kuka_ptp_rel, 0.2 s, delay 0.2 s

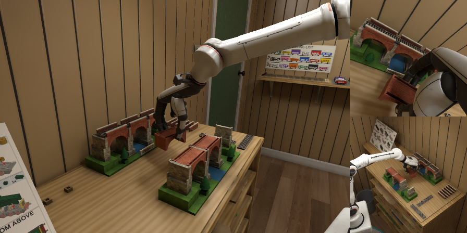R joints -23 7 101 -29 42 19, 641 231 124, 1 1 -100, 100 9 1, 51, tips 21 29 177, 34 101 178, 9 102 178, -14 58 84, -30 57 76. Torso joints 423. Base. Camera 72 667 417, 74 -59 -32, -62 -79 2

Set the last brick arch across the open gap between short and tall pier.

PTP_REL {A1 5.49, A2 -5.77, A3 3.43, A4 8.29, A5 2.21, A6 -14.21}
GRIP(36.8)
SET_ring({ring_x -0.9, ring_y 1.7, ring_z -1.2})
SET_little({little_x -0.3, little_y 0.6, little_z -1.6})
